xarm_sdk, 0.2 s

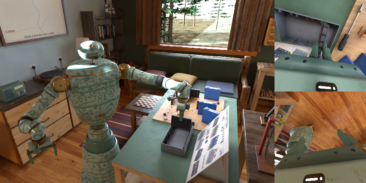R 374 -430 50, -9 0 -100, 0 -100 0, 110. L 594 384 147, 0 0 -100, -55 84 -1, 14. Base. Camera 1326 -372 802, -79 46 -41, 51 86 -2
right.set_servo_cartesian([373.9, -429.8, 49.8, 179.8, 5.3, 0.0])
right.set_gripper_position(850)
left.set_servo_cartesian([594.1, 384.2, 146.9, -179.7, 0.0, -146.9])
left.set_gripper_position(108)
base.move(0.0, 0.0, 0.0)

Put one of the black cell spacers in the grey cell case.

right.set_servo_cartesian([374.0, -429.9, 49.6, 179.8, 5.2, 0.0])
left.set_servo_cartesian([594.6, 384.2, 141.4, -179.7, 0.0, -147.1])
left.set_gripper_position(0)
